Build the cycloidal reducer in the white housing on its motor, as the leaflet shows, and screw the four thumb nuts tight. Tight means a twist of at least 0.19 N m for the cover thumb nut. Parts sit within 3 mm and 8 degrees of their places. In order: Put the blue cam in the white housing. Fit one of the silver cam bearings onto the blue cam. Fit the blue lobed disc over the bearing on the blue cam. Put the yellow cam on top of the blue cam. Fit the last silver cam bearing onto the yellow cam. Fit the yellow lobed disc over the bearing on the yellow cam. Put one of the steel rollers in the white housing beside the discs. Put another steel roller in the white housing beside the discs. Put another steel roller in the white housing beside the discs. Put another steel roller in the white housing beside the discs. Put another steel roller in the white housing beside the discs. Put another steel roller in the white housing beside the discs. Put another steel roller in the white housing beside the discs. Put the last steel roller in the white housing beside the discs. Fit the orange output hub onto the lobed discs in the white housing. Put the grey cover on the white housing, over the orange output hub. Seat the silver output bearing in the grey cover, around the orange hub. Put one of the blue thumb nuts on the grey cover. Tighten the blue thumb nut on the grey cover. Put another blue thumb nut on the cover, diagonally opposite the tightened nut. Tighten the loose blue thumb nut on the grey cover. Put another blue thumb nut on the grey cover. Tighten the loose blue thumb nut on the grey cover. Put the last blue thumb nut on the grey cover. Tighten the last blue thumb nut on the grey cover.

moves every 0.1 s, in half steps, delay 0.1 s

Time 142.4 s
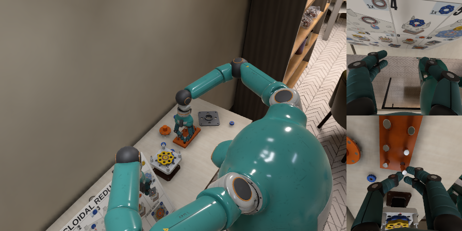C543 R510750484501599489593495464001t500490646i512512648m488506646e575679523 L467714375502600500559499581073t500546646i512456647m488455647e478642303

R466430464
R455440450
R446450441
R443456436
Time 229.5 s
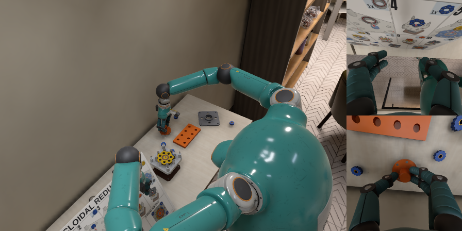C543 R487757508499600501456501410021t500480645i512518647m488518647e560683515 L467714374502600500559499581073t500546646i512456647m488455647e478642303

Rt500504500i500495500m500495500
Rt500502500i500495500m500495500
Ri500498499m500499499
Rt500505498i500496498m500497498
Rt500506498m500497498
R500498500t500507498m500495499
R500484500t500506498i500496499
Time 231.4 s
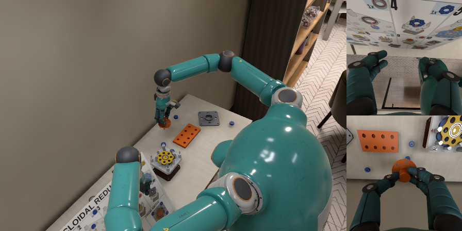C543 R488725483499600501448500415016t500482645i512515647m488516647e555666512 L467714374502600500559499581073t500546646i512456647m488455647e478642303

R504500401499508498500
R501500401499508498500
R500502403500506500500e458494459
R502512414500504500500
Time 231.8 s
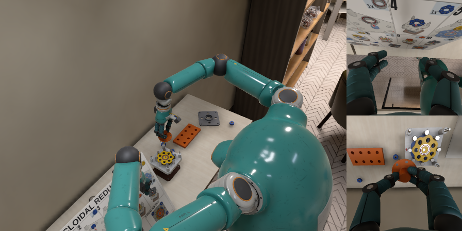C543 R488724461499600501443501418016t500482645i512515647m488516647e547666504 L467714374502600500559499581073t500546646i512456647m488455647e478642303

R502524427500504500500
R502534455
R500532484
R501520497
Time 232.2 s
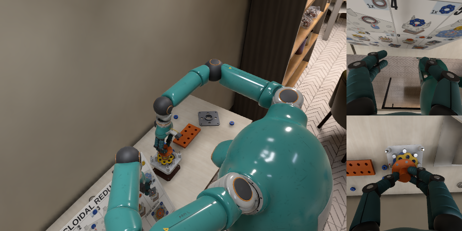C543 R488730448499600502441501419016t500482645i512515647m488516647e542669499 L467714374502600500559499581073t500546646i512456647m488455647e478642303

R500506500
hold
hold
hold
hold
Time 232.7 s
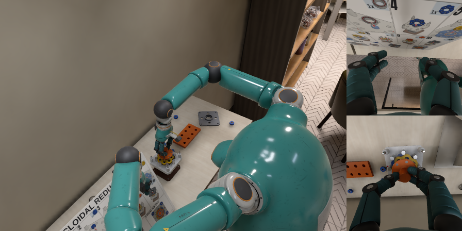C543 R488732448499600502441501419016t500482645i512515647m488516647e542669499 L467714374502600500559499581073t500546646i512456647m488455647e478642303

hold
R501502502498500501500
R501504502498500505500
R501506502498500508500
R501508502
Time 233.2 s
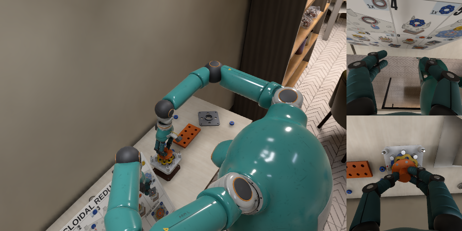C543 R488733449496600501441498419016t500482645i512515647m488516647e543670501 L467714374502600500559499581073t500546646i512456647m488455647e478642303

R500508500
R500508500
R500508500
R500510500
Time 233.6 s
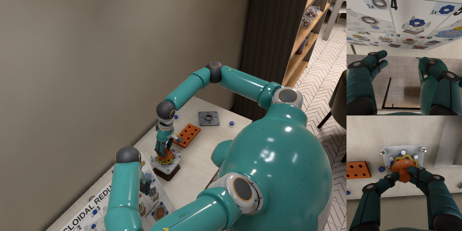C543 R488734449495600500441497419016t500482645i512515647m488516647e544671501 L467714374502600500559499581073t500546646i512456647m488455647e478642303

R500510500
R500508500
R500508500
R500508500
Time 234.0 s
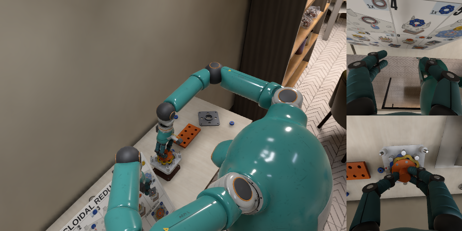C543 R488736449495600500441497419016t500482645i512515647m488516647e543672501 L467714374502600500559499581073t500546646i512456647m488455647e478642303

R500508500
R500506500
hold
hold
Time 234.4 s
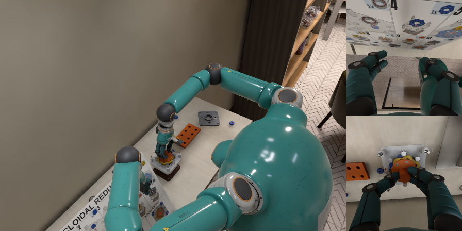C543 R488738449495600500441497419017t500482646i512516647m488516647e543673501 L467714374502600500559499581073t500546646i512456647m488455647e478642303

R500502500t500504499i500496499m500496499
Rt500501500i500499500m500499500
Rt500499500i500501500m500501500
Rt500498500i500502500m500502500
Rt500497500i500504500m500504500
Rt500496500i500505500m500505500
Ri500505500
hold
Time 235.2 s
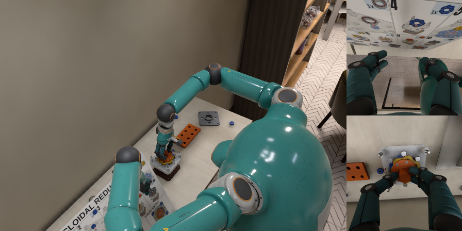C543 R488738449495600500441497419026t500478646i512520647m488521647e543673501 L467714374502600500559499581073t500546646i512456647m488455647e478642303

hold
hold
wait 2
R505474504t500492500i500508500m500508500 L500470500500494500500t500492500i500508500m500508500
R512450516t500485500i500515500m500515500 L498438501500486500500t500488500i500511500m500512500
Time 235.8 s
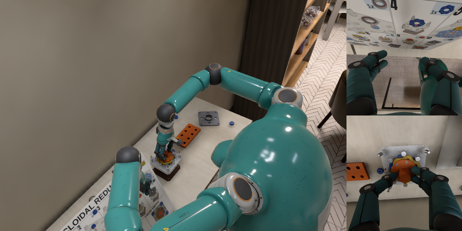C543 R488736449495600500442497419030t500476646i512523647m488523647e544672501 L467711374502600500557499582071t500545646i512457647m488457647e478642302

R529456543e534468536 L491416512500480500500t500488500i500511500
R548480569501502497500m500509499 L483412526500476500500t500497499i500502499m500503499
R556498583501504497500 L468424548498476501500t500498500i500503500m500503500
R558508587499506498500 L454444570498476501500t500497500i500503500m500502500
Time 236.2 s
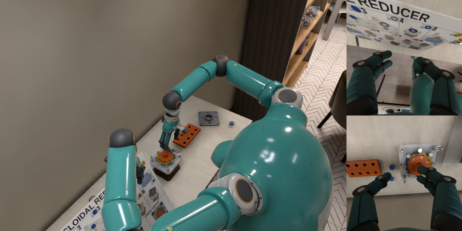C543 R497730462496600501440498420056t500463646i512536647m488536647e555668512 L463694380502600501543499590053t500535645i512465647m488466646e477637307

R558514587499506498500 L445470582498476501500t500494500i500505500m500504500e470454588
R557514585502504499500 L441484586500476500500t500498500i500502500m500501500e471462595
R557514585502504499500 L440490589500476500500t500501500e474472595
R559516584501506497500 L439496587501476502500e474482600
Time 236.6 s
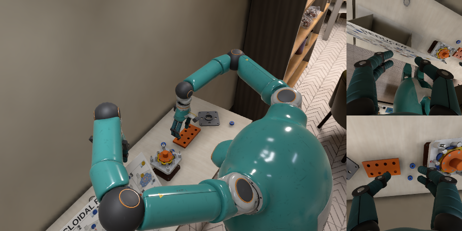C543 R511733481496600501437498422057t500462646i512537647m488537646e574668522 L451689398503600500526499597046t500532645i512469647m488468646e470629328

R557514585 L437502584499476503500e481490596
R557512585499504498500 L436512578501476502500
R559516584499506498500e582490515 L437546554501476502500
R556512586502506499500 L439566530502476503500
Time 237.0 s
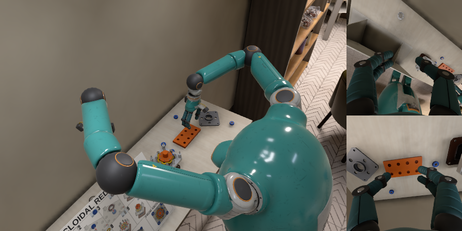C543 R524736499497600501434499425057t500462646i512537647m488537646e593667528 L437693415503600500508500600047t500533645i512469647m488468646e465630347

R557514585501504497500 L445586504501476502500
R559516584501504497500 L452596488500476500500
R557514585502506499500 L456598483501476502500
R556516583500506500500 L459598484501476502500
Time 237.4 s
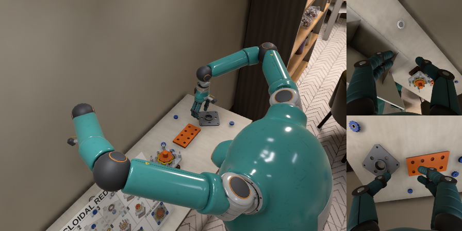C543 R537739518499600501432500427057t500462646i512537647m488537646e609665528 L426713414503600500489500599047t500533645i512469647m488468646e461639351

R552524576499504498500 L458596483499476503500e485542513
R543534563 L458596483499476503500e485544518
R524538539502502499500 L459598484501476502500e485550518
R509538516 L462600485500476500500
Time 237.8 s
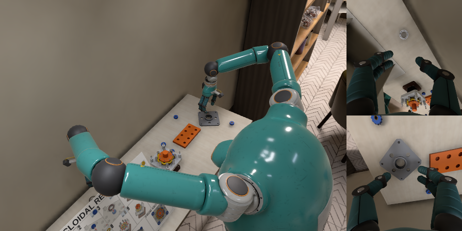C543 R546746531500600501430500429057t500462646i512537647m488537646e617666527 L417734410502600500471501596047t500533645i512469647m488468646e457649355

R500522504 L465590487500480500500
R500508500 L473584490501484502500
L485568494
L495548498
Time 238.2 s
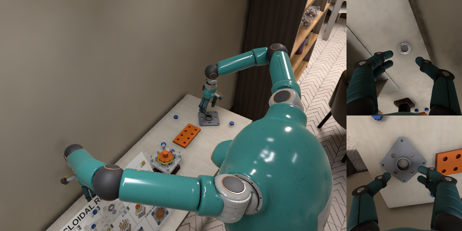C543 R546749532500600501430501429057t500462646i512537647m488537646e617667527 L411752408502600500459501591047t500533645i512469647m488468646e455661359

L497524499
L500508500500500500500
hold
hold
R503520501
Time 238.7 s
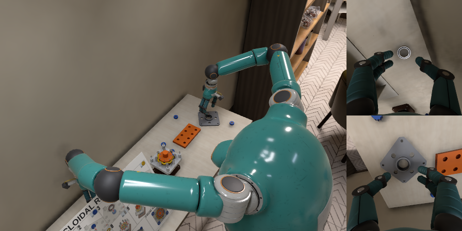C543 R546749532500600501430501429057t500462646i512537647m488537646e617667527 L411756408502600500459501591047t500533645i512469647m488468646e455663360

R506540499498500501500
R506550499
R504548500499500503500
R504542500e494512501
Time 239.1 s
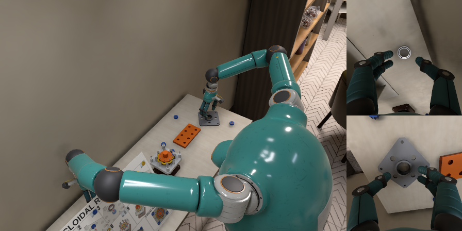C543 R547757532499600501430500429057t500462646i512537647m488537646e616671528 L411756408502600500459501591047t500533645i512469647m488468646e455663360

R502532499
R500518500
hold
hold
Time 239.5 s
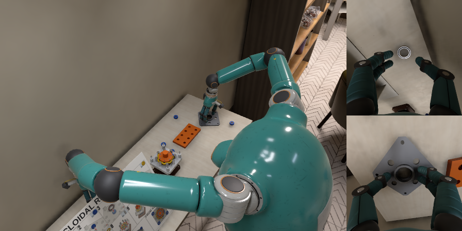C543 R548763532498600501430499429057t500463645i512537647m488537646e615672528 L411755408502600500459501591047t500533645i512469647m488468646e455663360

hold
Rt500504500i500495499m500496500
Rt500505500m500495500
Ri500495500
Rt500505500i500495500m500495500
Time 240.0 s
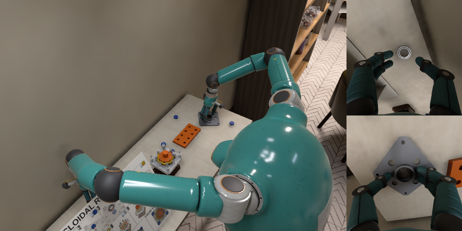C543 R548763532499600501430500429052t500464645i512533646m488534646e615672528 L411756408502600500459501591047t500533645i512469647m488468646e455663360

Rt500505500i500495500m500495500
Ri500495500m500495500
Rt500505500i500500501m500499500
R499504498t500505500i500501500m500501500
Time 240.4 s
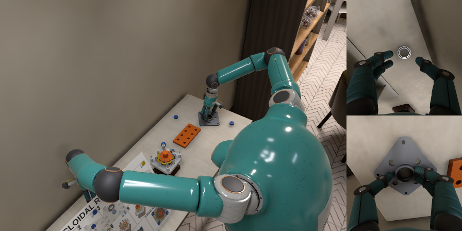C543 R548763532499600501430500429045t500467645i512529647m488530647e615672528 L411756408502600500459501591047t500533645i512469647m488468646e455663360

Rt500505500
Rt500505500
Rt500505500
Rt500505500
Rt500505500
Rt500502500i500497500m500498500
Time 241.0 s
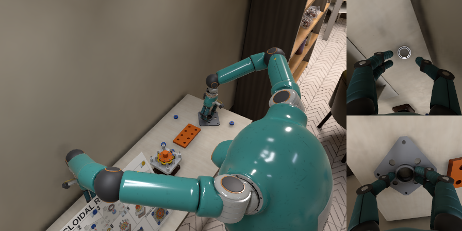C543 R548763532499600501430500429042t500472646i512531647m488531647e615672528 L411756408502600500459501591047t500533645i512469647m488468646e455663360

Rt500505498i500494499m500495499
Rt500506498m500494499
R499500498t500507498i500494499m500494499
R499486498
R499464498
R497436495500504500500
R492420486500508500500
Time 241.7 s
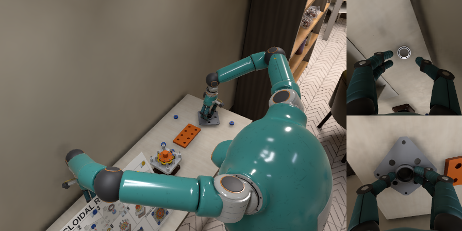C543 R547757532498600501430499429039t500473645i512529647m488530646e617669527 L411755408502600500459501591047t500533645i512469647m488468646e455663360

R478420464500512500500
R460430442499516498500
R447450427499518498500
R442468418499518498500e437498506
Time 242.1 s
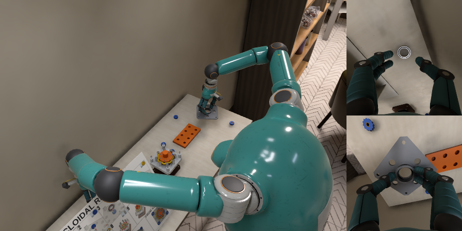C543 R541741522498600501423499437039t500473645i512529647m488530646e612665528 L411755408502600500459501591047t500533645i512469647m488468646e455663360

R440476414500518500500
R440478414500518500500
R440478414498518501500
R440478414497518499500
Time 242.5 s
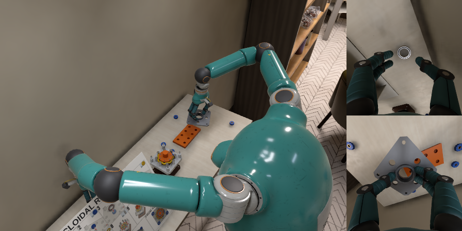C543 R528736504498600501415499448039t500473645i512529647m488530646e595666528 L411755408502600500459501591047t500533645i512469647m488468646e455663360

R440478414499518498500
R439480413500518500500e406496475
R439478413500518500500
R440478414500518500500
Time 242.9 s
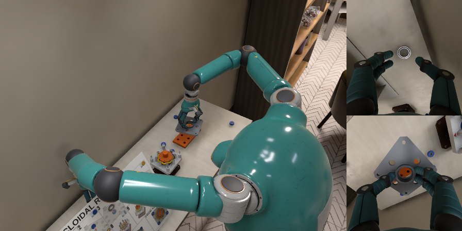C543 R514731485499600501408499460039t500473645i512529647m488530646e575666523 L411755408502600500459501591047t500533645i512469647m488468646e455663360

R440478414498518501500
R440478414498518501500
R440478414500518500500
R440482414500518500500
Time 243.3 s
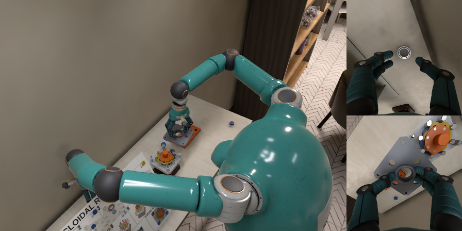C543 R500726466499600501404499473039t500473645i512529647m488530646e555665512 L411755408502600500459501591047t500533645i512469647m488468646e455663360

R443492420500516500500e429492435
R451504429501512502500e440496440
R467520454499506503500
R486532480498502501500
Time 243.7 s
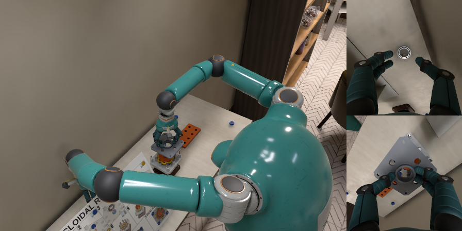C543 R489726449499600502401499483039t500473645i512529647m488530646e543665500 L411755408502600500459501591047t500533645i512469647m488468646e455663360

R496522498
hold
hold
hold
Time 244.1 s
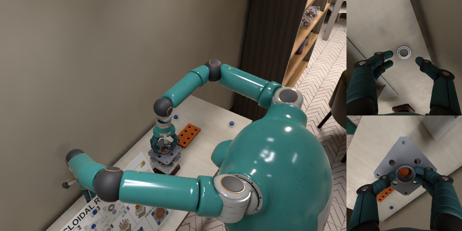C543 R488729448499600501401499484039t500473645i512529647m488530646e542667499 L411755408502600500459501591047t500533645i512469647m488468646e455663360

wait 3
R502500499
R503500501503500501500
R503502501
R503504501
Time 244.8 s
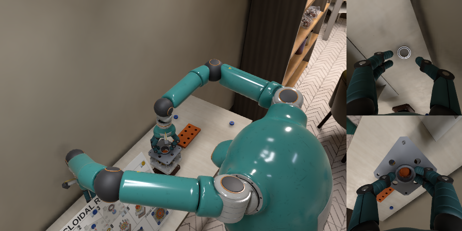C543 R488730448498600502401498484039t500473645i512529647m488530646e542667499 L411755408502600500459501591047t500533645i512469647m488468646e455663360

R500506500
R500508500
R500508500
R500508500
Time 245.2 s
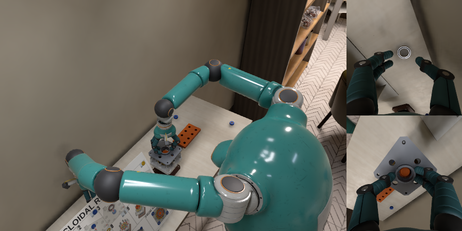C543 R488731448498600502401498484039t500473645i512529647m488530646e542668499 L411756408502600500459501591047t500533645i512469647m488468646e455663360

R500508500
R500508500
R500508500
R500508500
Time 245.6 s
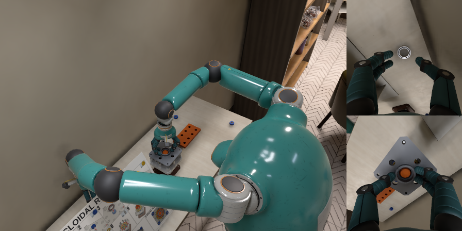C543 R488733448498600502401498484039t500473645i512529647m488530646e542669499 L411755408502600500459501591047t500533645i512469647m488468646e455663360

R500510500
R500510500
R500508500
R500508500
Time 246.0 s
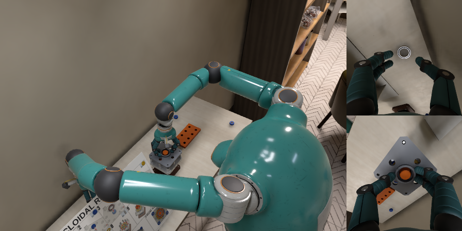C543 R488735448498600502401498484039t500473645i512529647m488530646e542670499 L411755408502600500459501591047t500533645i512469647m488468646e455663360

R500508500
R500508500
R500508500
R500506500
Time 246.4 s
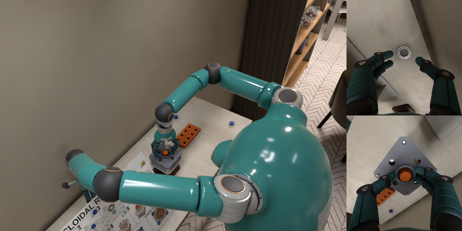C543 R488737448498600502401499484039t500473645i512529647m488530646e542672499 L411755408502600500459501591047t500533645i512469647m488468646e455663360

hold
R500500500
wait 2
Rt500503500i500497500m500497500
Rt500499500i500499500m500499500
Rt500499500i500502500m500502500
Rt500497500i500503500m500503500
Rt500497500i500504500m500504500
Rm500502500
Ri500501500
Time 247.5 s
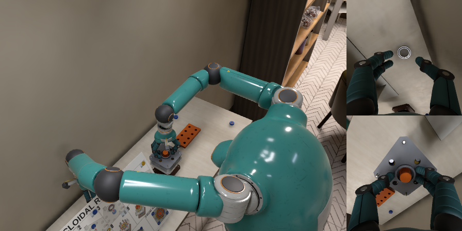C543 R488738448498600502401498484047t500468645i512533647m488533647e542672499 L411756408502600500459501591047t500533645i512469647m488468646e455663360

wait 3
R505474504 L500520500
R512450514 L500542500
R531452538500490500500t500498500 L500546500
R553468562500478500500e558474557 L499536503498500501500
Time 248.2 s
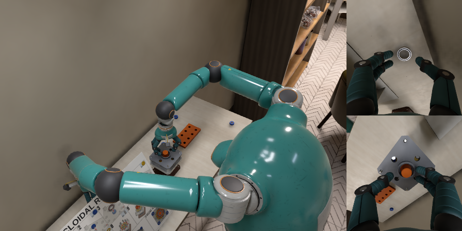C543 R490731451498600502401498483047t500468645i512533647m488533647e546668503 L411761408502600500459501591047t500533645i512469647m488468646e455668361

R566482575499472498500t500498500 L499520503
R569492578499468498500 L500506500500500500500
R569498578499466498500
R567498577501466497500 Li500499500
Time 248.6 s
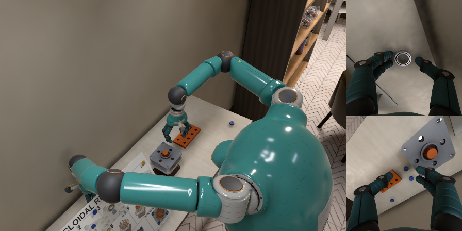C543 R505727467498600501408498462049t500466645i512533647m488533647e564665517 L410764408502600500459501591047t500532645i512469647m488468646e454670362

R565500578501468497500
R566500580502468499500e596488535
R568498579502466499500e599484529 Lt500502501
R567498577501466497500e598486523
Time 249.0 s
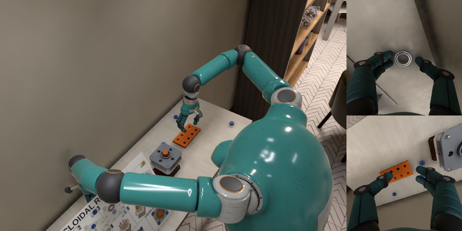C543 R520727484498600502420500440049t500466645i512533647m488533647e585663525 L410764408502600500459501591047t500532645i512469647m488468646e455670362

R566500575499468498500e596488515 Li500499500
R561500571500470500500
R550504559502476499500
R536508544502482499500
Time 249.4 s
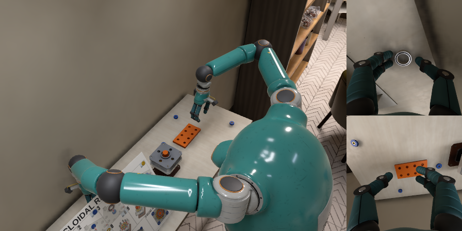C543 R534727500499600501436500423049t500466645i512533647m488533647e605661528 L410764408502600500459501591047t500532645i512468647m488468646e455669362

R518504524 Lt500503500
hold
hold
R500500500
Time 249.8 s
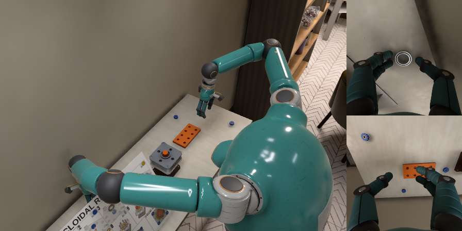C543 R538728504499600502441501419049t500466645i512533647m488533647e608661528 L411764408502600500459501591048t500533645i512468647m488468646e455669362

Lt500498501i500504500m500504500
Lt500496500i500505500m500505500
hold
Lt500495500i500505500m500505500
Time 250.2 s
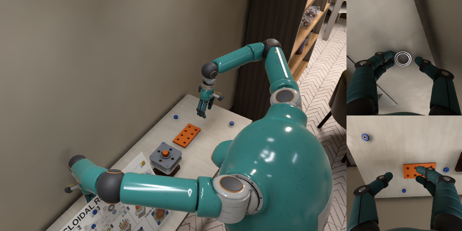C543 R538728504499600502441501420049t500466645i512533647m488533647e608661528 L410764408502600500459500591042t500531645i512472647m488472646e454669362

Li500505500m500505500
Lt500495500i500505500m500505500
Lt500495500i500505500m500505500
Lt500495500i500505500m500505500
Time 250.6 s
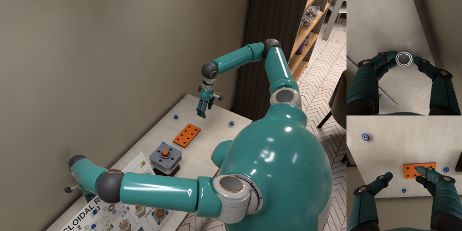C543 R538728504499600502441501420049t500466645i512533647m488533647e608661528 L410764408502600500459500591035t500529645i512476647m488476646e454669362

Lt500495500i500505500m500505500
Lt500499500i500502500m500505500
Lt500497499m500501499
Lt500494499i500503499m500502499
L502502496
L502488496t500493499
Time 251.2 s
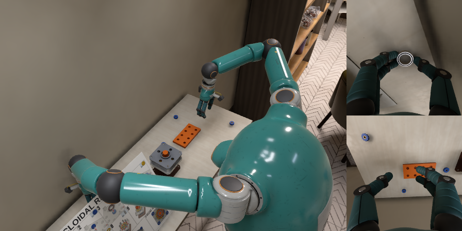C543 R538728504499600502441501420049t500466645i512533647m488533647e608661528 L410764408502600500459500591031t500527646i512479647m488480646e455669362

L504468500i500504499m500503499
L515446514500504500500m500504499
L536436530499512498500e506446503
L553438546499522498500
